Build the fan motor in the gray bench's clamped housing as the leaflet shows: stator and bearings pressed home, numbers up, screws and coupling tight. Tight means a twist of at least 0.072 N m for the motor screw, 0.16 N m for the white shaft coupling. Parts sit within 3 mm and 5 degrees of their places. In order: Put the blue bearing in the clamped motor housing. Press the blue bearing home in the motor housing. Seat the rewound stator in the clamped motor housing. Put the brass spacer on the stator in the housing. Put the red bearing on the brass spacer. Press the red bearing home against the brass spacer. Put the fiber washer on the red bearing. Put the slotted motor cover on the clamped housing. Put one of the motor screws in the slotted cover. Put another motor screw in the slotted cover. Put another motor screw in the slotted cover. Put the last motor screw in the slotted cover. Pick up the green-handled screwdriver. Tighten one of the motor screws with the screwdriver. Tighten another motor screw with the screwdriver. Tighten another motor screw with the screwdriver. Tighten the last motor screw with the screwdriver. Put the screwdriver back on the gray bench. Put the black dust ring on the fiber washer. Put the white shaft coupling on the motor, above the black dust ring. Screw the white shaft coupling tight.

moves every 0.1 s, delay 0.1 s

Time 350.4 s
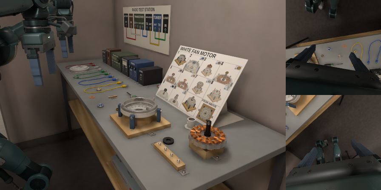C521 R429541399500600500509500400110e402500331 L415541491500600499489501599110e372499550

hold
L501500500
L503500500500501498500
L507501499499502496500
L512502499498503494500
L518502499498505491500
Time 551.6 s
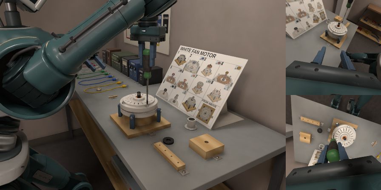C521 R503539434500600500406500534029e504488359 L448558494567555450440500420048e337531521

R501500500500441500500
R501500501500441500500
R502501501500441500500e507513503
R501501501500440500500
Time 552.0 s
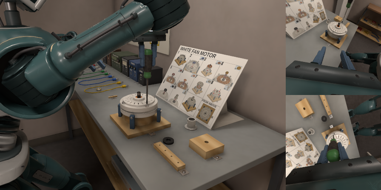C521 R503540434499600500414499449029e508493360 L448558494567555450440500420048e337531521

R500500502500440500500
R500500502500441500500e506511503
R500501501500441500500
R500501501500440500500
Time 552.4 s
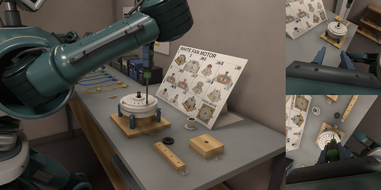C521 R503540434500600500485500401029e511499361 L448558494567555450440500420048e337531521

R499501501500441500500e504511503
R499500502500440500500
R499500501500440499500
R499500501500440500500e504510503
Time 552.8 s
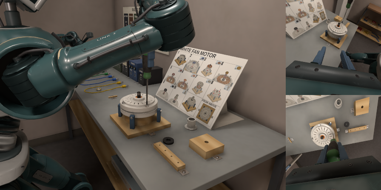C521 R503540435500600500566500425029e513504363 L448558494567555450440500420048e337531521

R499501500500444500500
R499503500500465500500
R499506500500490500500
R500504500500521500500
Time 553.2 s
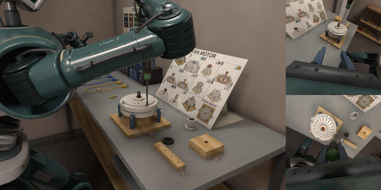C521 R503541435500600500595500468029e514507364 L448558494567555450440500420048e337531521

R501503500500544500500e497492496
R501501499500555501500
R501502499500558501500
R501502499500558501500
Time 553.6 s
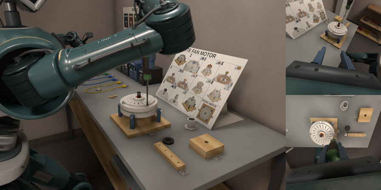C521 R503542435500600500549500413029e512503362 L448558494567555450440500420048e337531521

R500502499500557501500e496489496
R500502499500556501500
R499502499500556501500
R499502499500556501500
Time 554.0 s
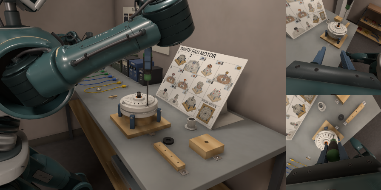C521 R503542434500600500469500405029e511499361 L448558494567555450440500420048e337531521

R499502499500557501500e494488496
R499502499500557501500
R499502499500558500500
R498502500500558500500
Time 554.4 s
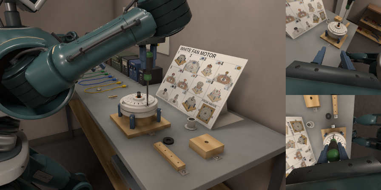C521 R503542434500600500409500459029e508494359 L448558494567555450440500420048e337531521

R499502500500554501500e493487498
R499502500500534501500
R499502500500515500500
hold
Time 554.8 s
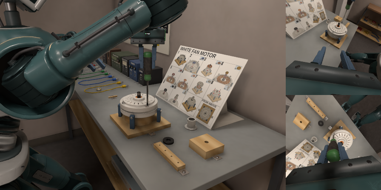C521 R503542434500600500400500508029e506490359 L448558494567555450440500420048e337531521

hold
R501496500500494501500
R501490501500484501500
R503486507500468500500
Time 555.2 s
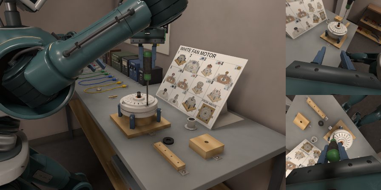C521 R503540434499600500400499499029e506491359 L448558494567555450440500420048e337531521

R505487514500454500500
R507490519500447500500e503507520
R507493521500444500500e503508522
R507496521500444500500e503509523
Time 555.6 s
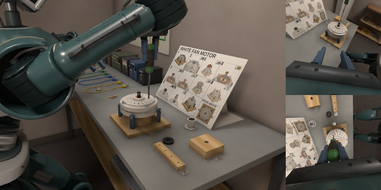C521 R506535441499600500427499431029e508494367 L448558494567555450440500420048e337531521

R507499521500444500500e502510522
R507500522501444500500e501510522
R506500522501444499500e500511523
R506500522500444499500e498509523
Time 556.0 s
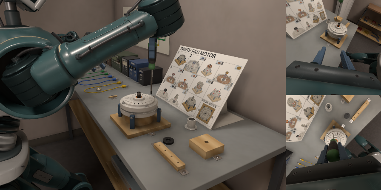C521 R508535450499600500501500400029e508498377 L448558494567555450440500420048e337531521

R506502521500445500500e497508523
R505504519500448500500
R504506515500456499500
R503503509500474499500
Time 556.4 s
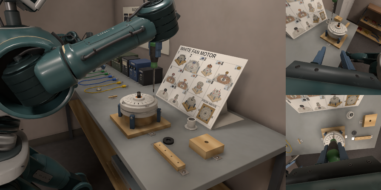C521 R511537458500600500569500427029e507502386 L448558494567555450440500420048e337531521

R501501503500491500500
hold
hold
R498503499501500500500
